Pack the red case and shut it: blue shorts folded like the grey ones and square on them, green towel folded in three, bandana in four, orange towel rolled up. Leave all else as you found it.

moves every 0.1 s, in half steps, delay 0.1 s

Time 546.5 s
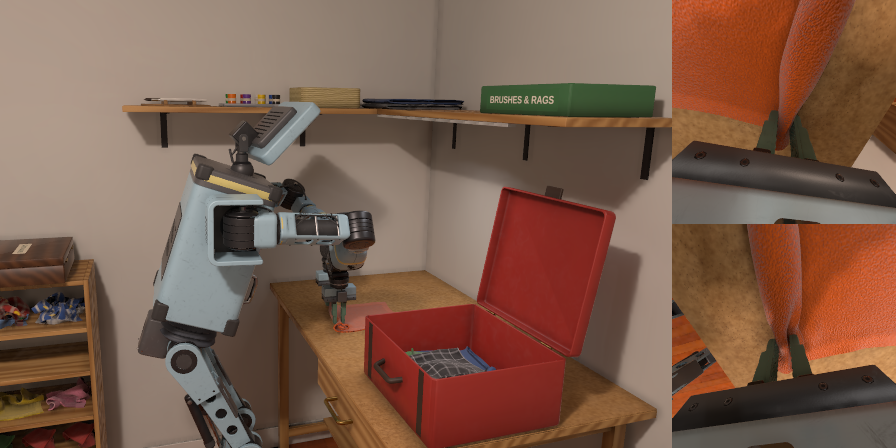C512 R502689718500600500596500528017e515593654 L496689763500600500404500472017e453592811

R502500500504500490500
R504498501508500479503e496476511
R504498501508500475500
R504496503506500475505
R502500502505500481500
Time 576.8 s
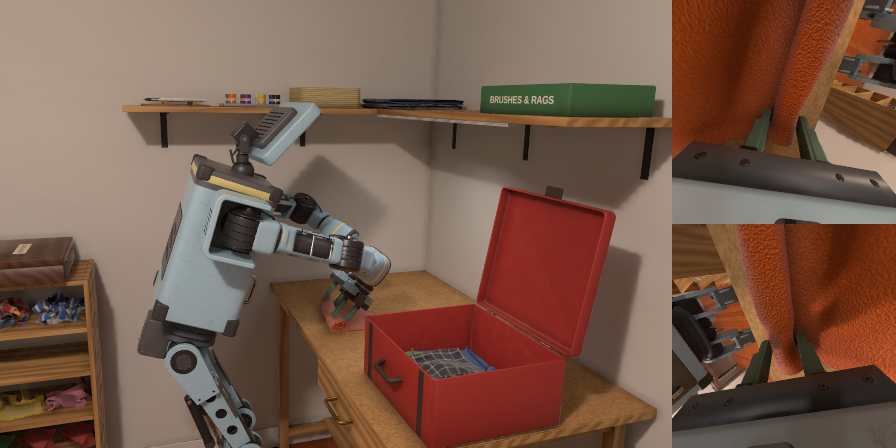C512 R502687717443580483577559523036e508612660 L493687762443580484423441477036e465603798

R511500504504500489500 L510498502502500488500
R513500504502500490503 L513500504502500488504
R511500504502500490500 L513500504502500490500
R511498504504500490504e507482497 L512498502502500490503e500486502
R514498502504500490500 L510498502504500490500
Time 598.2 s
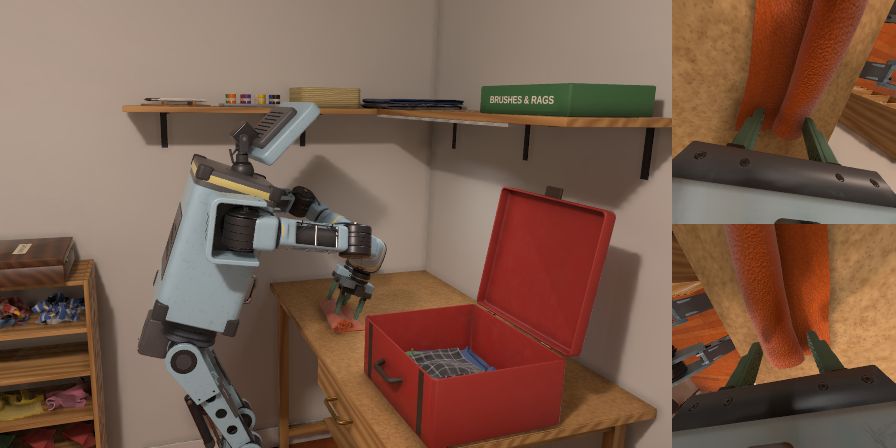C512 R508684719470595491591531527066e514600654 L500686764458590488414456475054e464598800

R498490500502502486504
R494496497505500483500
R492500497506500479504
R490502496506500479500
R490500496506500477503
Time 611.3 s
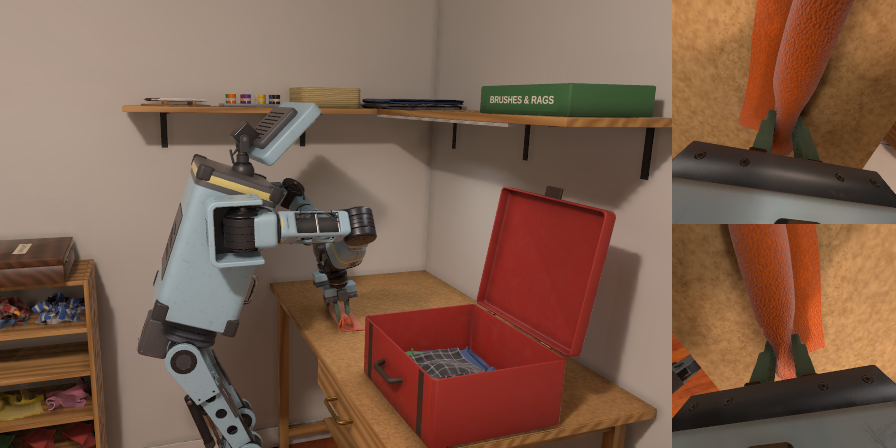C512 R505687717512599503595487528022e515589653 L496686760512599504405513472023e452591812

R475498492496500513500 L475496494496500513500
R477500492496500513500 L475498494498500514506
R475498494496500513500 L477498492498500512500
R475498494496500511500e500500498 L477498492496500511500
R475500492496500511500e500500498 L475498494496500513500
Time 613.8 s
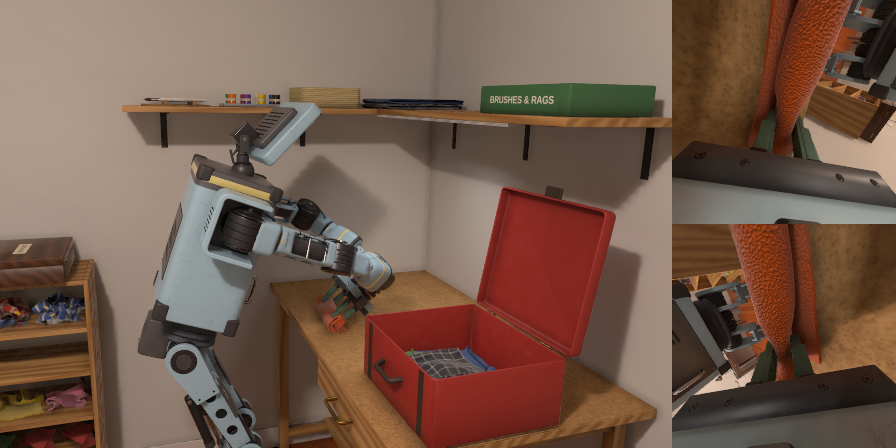C512 R499686716427565478563576519020e501618669 L490686758428566479437425481022e469608791

hold
R504502501501500492510 L504502503501500494510
R508502501504500487500 L508500503504500489509
R508500501505500485500 L508498501504500487500
R508500501505500485506 L508500501505500485505
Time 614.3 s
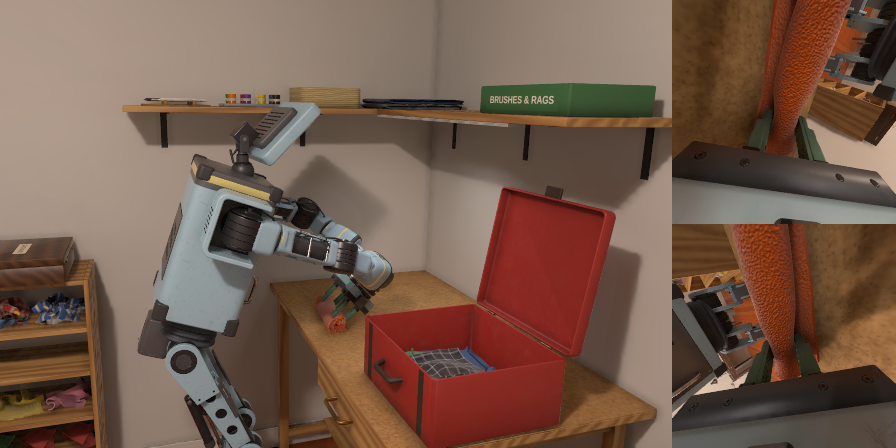C512 R500687716432571480568571520030e505615664 L491686759432570480432429480032e468606793

R508500503505500485500 L508500503505500485500
R508500503505502485506 L508500503505500485506
R508500501505500485500 L508500501505500485500
R510498502504500487504 L508500501505500485504e494480511
R511498504504500489500 L511498504502500486500e497482508
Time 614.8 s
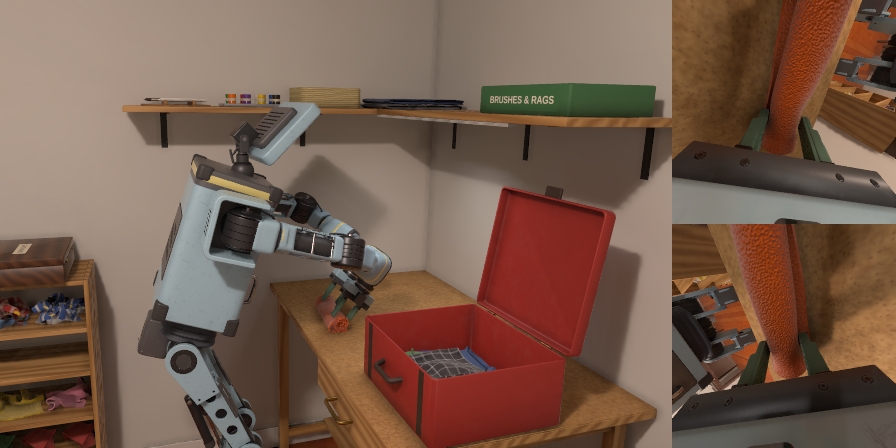C512 R502687717443581483577559523046e509610659 L493686759443580484423441477047e466601797

R513500504504500489503 L513498504502500490503
R513502504502500490500 L513502504502500490500
R515498505502500490504 L515500505504500490504
R513498504504500490500 L516498503504500490500
R514500502504500490504 L516498503502500490503
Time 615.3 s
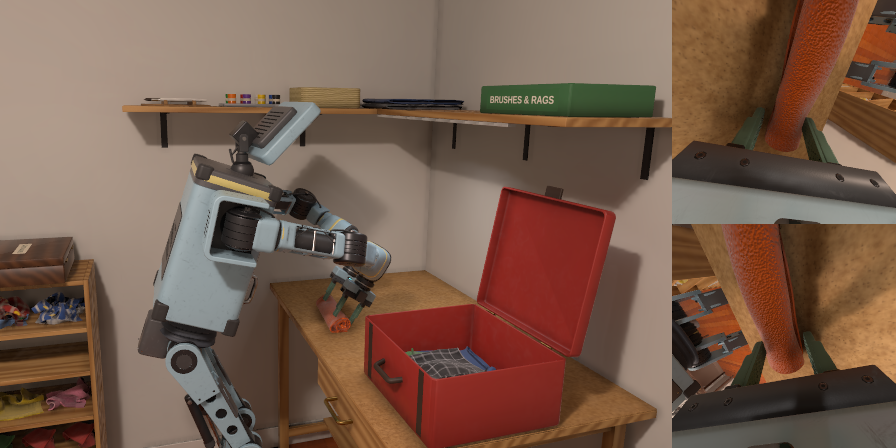C512 R506686718452586486583550524053e511607658 L497686760451586486417449476054e465599798

R516498503502500490500 L515498505502500490500
R515498505502500490500 L513498504504500490500
L508500503
R502500500 L502502500500500498500
hold
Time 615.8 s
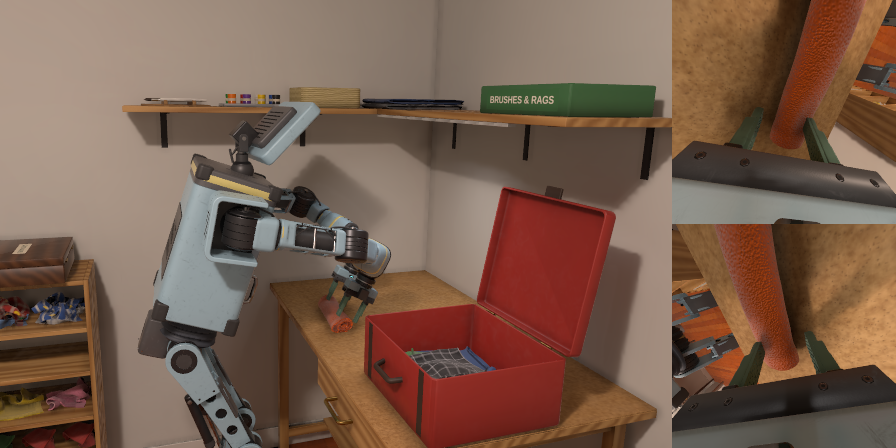C512 R509686719458590487586544525057e511606658 L500686761458590488414456475057e465598799

L500500500
hold
hold
R500496500503500494503
R498492500504500489506
R498490498502500486500
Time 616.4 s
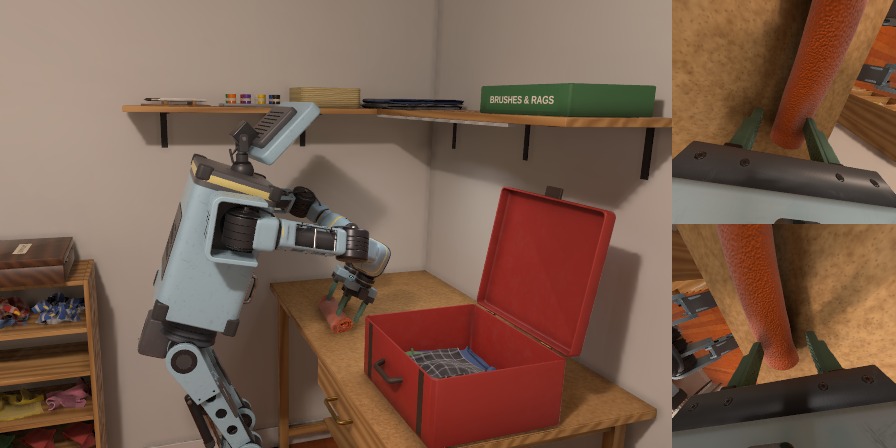C512 R509685719462592489588540526063e512604656 L500686761458590488414456475057e465598799

R498490500502500488500e510472490
R500488500504500489500
R498488500504500489505
R498488500504500489500
R496490499504500489505 L500500500
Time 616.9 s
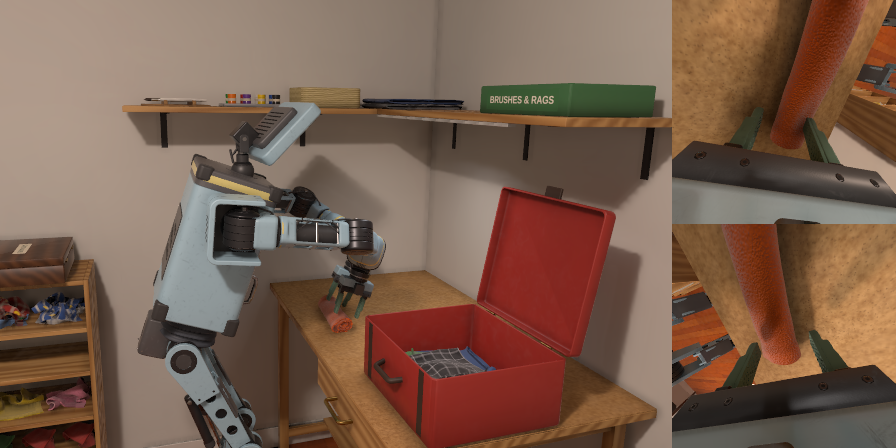C512 R508682718472596492592529527068e515597653 L500686761458590488414456475057e465598799

R494494497505500485500
R492500497506500479505
R490502498506500475500
R490500498506500475504
R490500496506500475500
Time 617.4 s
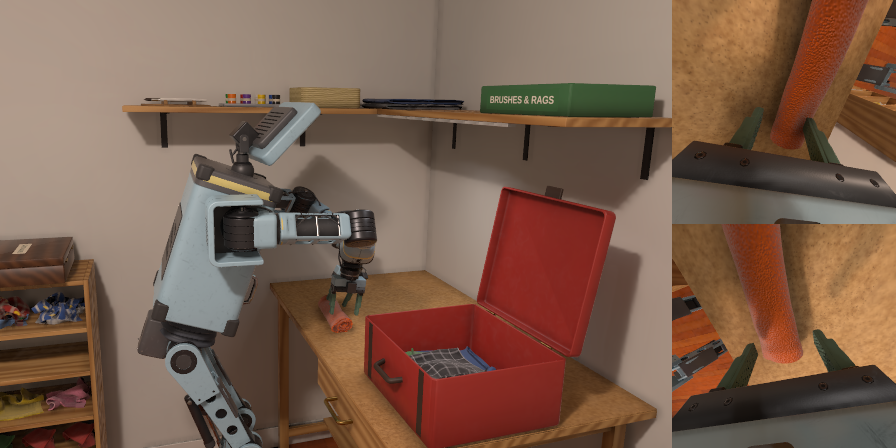C512 R506682718492600498596508528082e516589652 L500686761458590488414456475057e465598799

R490500496508500475505
R490500498508500475500
R490498498506500475504
R490498498506500475500
R490498498506500475500e490478523
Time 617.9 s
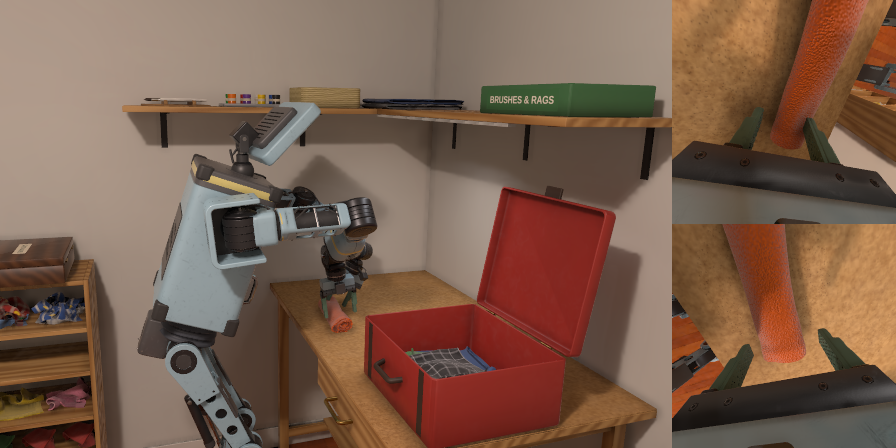C512 R503681717516599505595483528091e515582655 L500686761458590488414456475057e465598799

R492502499506500477500e490486523
R496506499506500477500e490494523
R498508498506500477500
R496508497506500477500
R496508499506500477500e496524513
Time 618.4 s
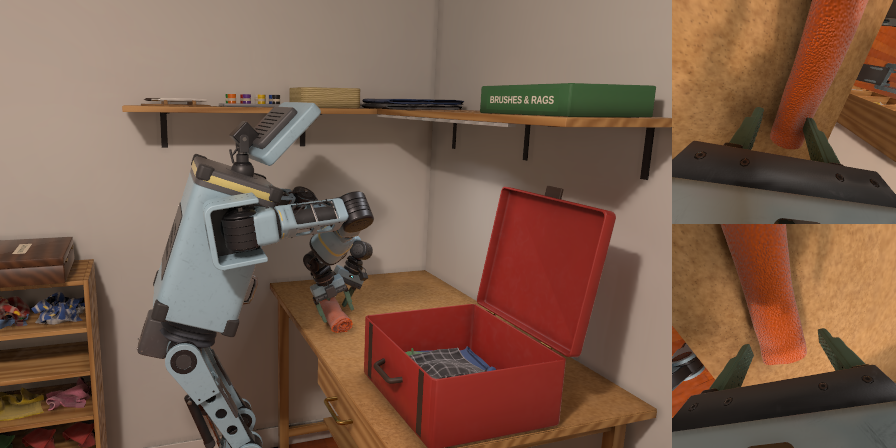C512 R501683716537592511588461526091e512581661 L500686761458590488414456475057e465598799

R496506499506500477500e499536506
R496506497506500477500
R498506500506500479496e494532511
R498508500504500487500
R500508500
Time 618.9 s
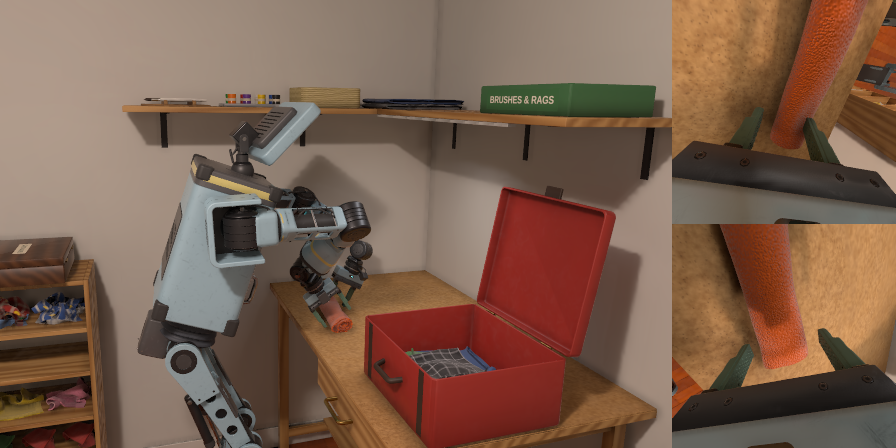C512 R500685716554583516579444523087e511590663 L500686761458590488414456475057e465598799

R502508500500500498496
R502508500
R502508500500500500496
R504508501
R502506500500500500496
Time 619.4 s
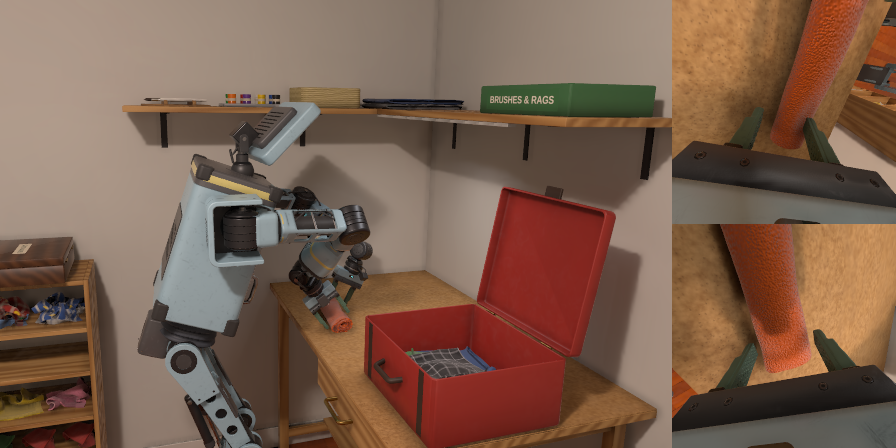C512 R501687716555582516579443523079e511591664 L500686761458590488414456475057e465598799

hold
R500500500500500500496
hold
R502500500500500500496 L500500500500500498503
L500496500501500494500
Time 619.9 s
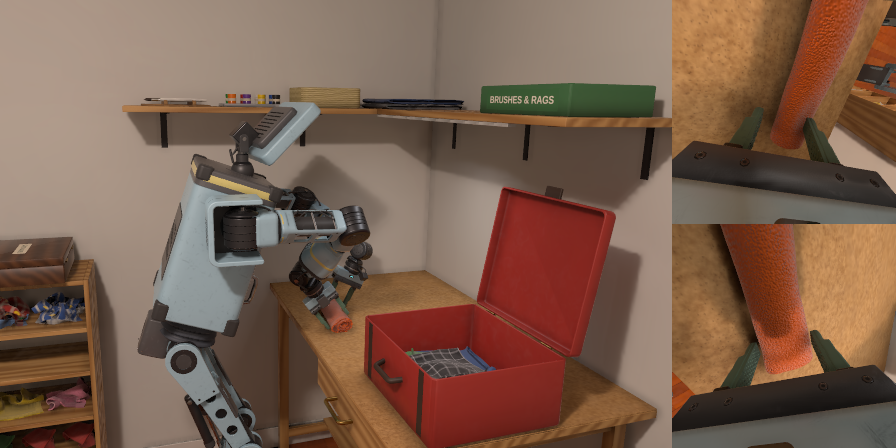C512 R501687716555582516579443523067e511592664 L500686761458590488413457475060e465598799

R500500500500500502496 L498490502504500490503
R500500500 L498488500504500489500
R500500500500500502500 L498488500502500488503
R502502500 L498488500502500488500
R502502502500500502500 L498488500504500489503e492478511
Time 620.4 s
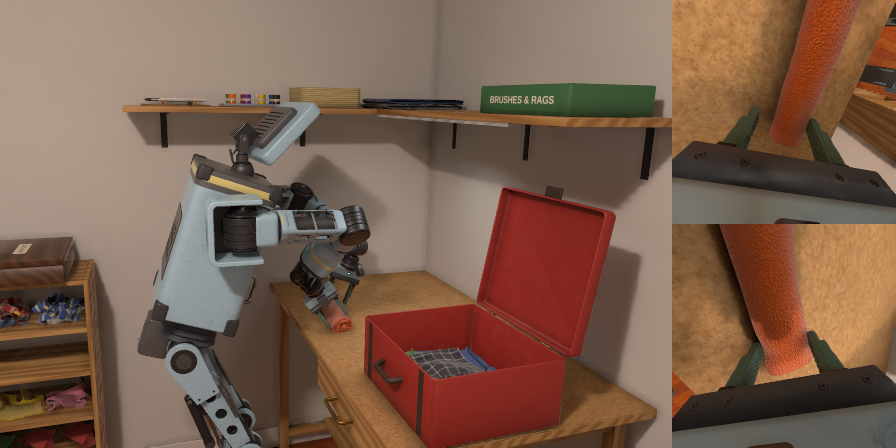C512 R501687716553583516580444523063e511592663 L500683761468594491409467474066e461594804

L498490500504500490500e495478507
R500500500500500502500 L498490500504500489504
L494494499505500483500
L490498498506500477505
L487500496506500475500
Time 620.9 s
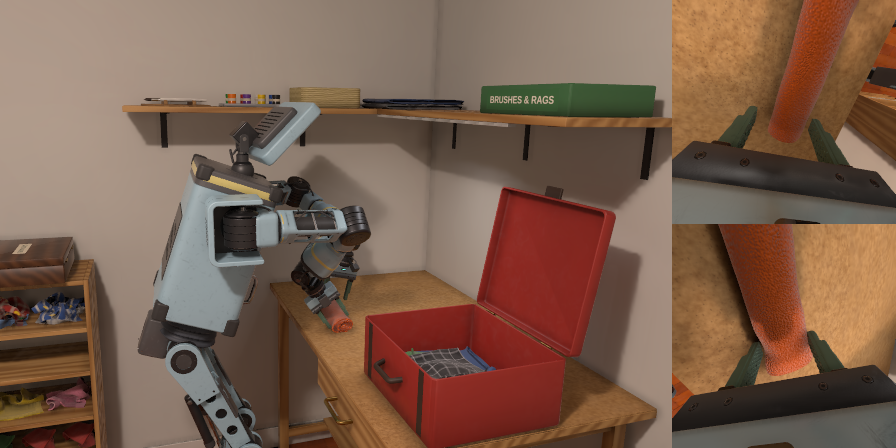C512 R502687716552584515580445523063e511591663 L498681761483598495405482473078e458588807

L489500496506500475504
L489500496506500475500
L489500496506500475505
L489500496508500477500
L488500498508500477504e479516517
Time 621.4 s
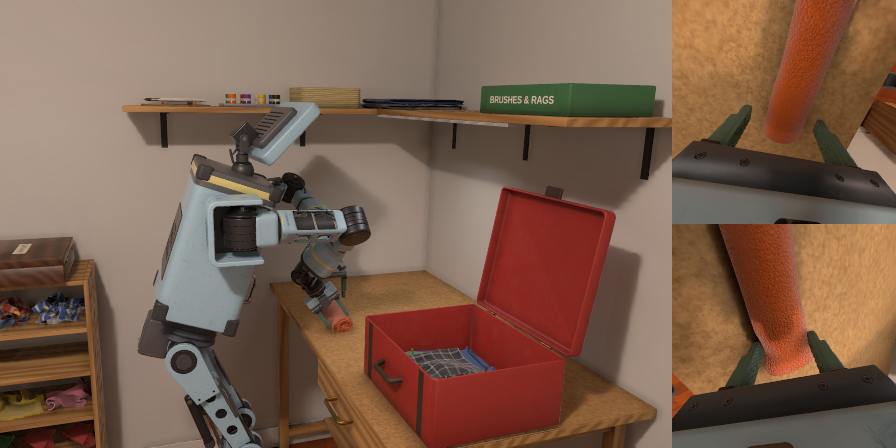C512 R502687716552584516580445523063e511591663 L495681760507600502404507472087e453586812

L488500498506500475500e475522518
L488500498506500475500
L492502497506500475500
L494506497506500477500
L496508499508500477500
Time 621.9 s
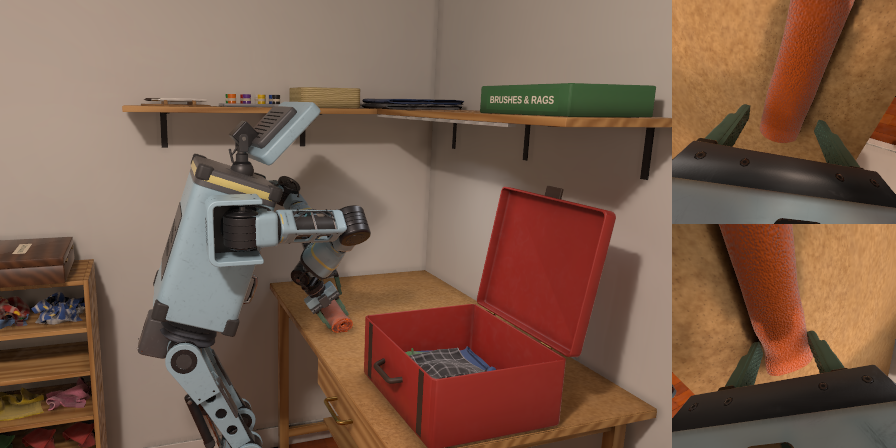C512 R501687716552584516580445523063e511591663 L492681759530595509409532474091e448592815

L498508500508500477500
L496508499506500477500
L496506499506500479500
L496506499506500477500
L496506497506500479496e483546503
